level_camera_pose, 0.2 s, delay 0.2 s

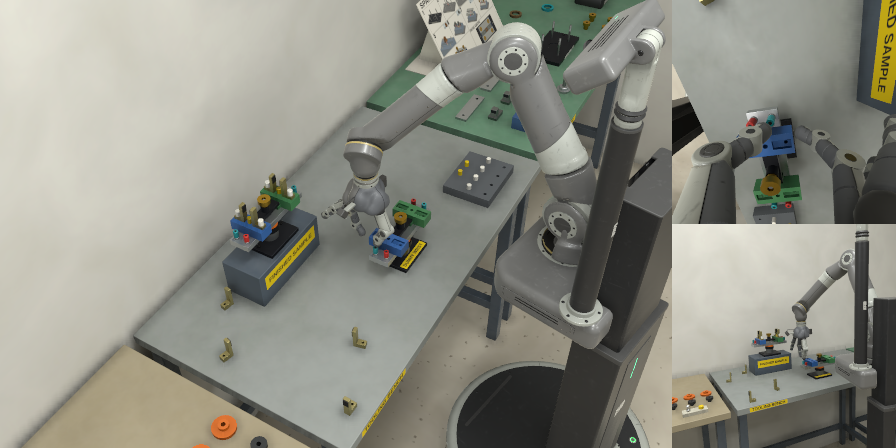R 0 1354 1371, 0 100 0, -71 1 70, 31, tips 0 -29 177, 30 125 157, 0 25 178, -30 125 157. Base. Camera 1494, -4 69 72, 100 6 0
R500839593500600500429501570031t500500500i500500500m500500500r500500500 B500500500

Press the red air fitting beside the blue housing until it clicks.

R505839588500600500416500554030t500500499i500500501
